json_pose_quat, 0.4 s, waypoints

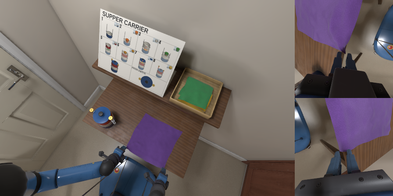R 286 -183 27, 53 -1 -85, 85 0 53, 19. L 285 104 30, 51 -1 -86, -86 0 -51, 15. Base. Camera 293 -52 1037, 36 17 -92, 47 -88 2
{"right": {"position": [0.286, -0.183, 0.027], "rotation": [0.196, 0.681, 0.679, 0.191], "gripper": 0.019}, "left": {"position": [0.285, 0.104, 0.030], "rotation": [0.186, -0.682, 0.681, -0.190], "gripper": 0.015}, "base": [0.000, 0.000, 0.000]}

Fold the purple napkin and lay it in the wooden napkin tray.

{"right": {"position": [0.280, -0.188, 0.040], "rotation": [0.145, 0.693, 0.691, 0.144], "gripper": 0.024}, "left": {"position": [0.279, 0.110, 0.044], "rotation": [0.140, -0.693, 0.692, -0.144], "gripper": 0.022}, "base": [0.000, 0.001, 0.000]}
